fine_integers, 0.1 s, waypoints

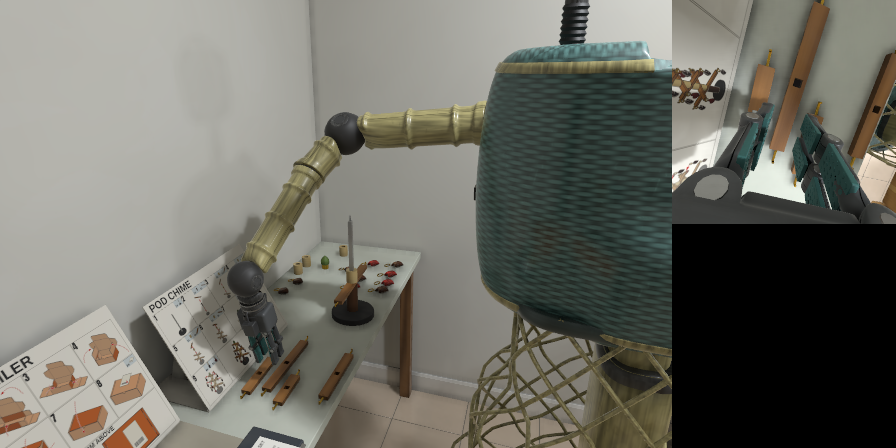R 683 134 84, -8 -17 -98, -99 -7 9, 35. Base. Camera 49 1016 803, 41 -85 -33, -91 -42 -4
68276,13393,8401,21674,-20136,917,3506,0,0,0

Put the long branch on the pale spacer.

67434,15207,5401,21671,-20136,916,3506,-10,0,-8
